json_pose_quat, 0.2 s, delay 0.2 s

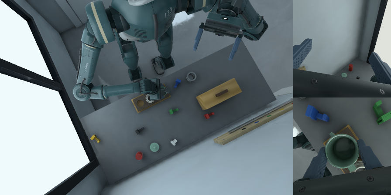R 374 -33 106, 12 41 -91, 96 -28 0, 57. L 359 123 577, 76 -64 -7, -64 -74 -20, 110. Base. Camera 504 -159 1213, -11 3 -99, 33 94 -1
{"right": {"position": [0.374, -0.033, 0.106], "rotation": [0.130, -0.779, -0.588, -0.174], "gripper": 0.057}, "left": {"position": [0.359, 0.123, 0.577], "rotation": [0.166, 0.658, -0.320, 0.661], "gripper": 0.110}, "base": [0.000, 0.000, 0.000]}

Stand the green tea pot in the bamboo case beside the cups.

{"right": {"position": [0.372, -0.033, 0.095], "rotation": [0.135, -0.763, -0.609, -0.171], "gripper": 0.047}}
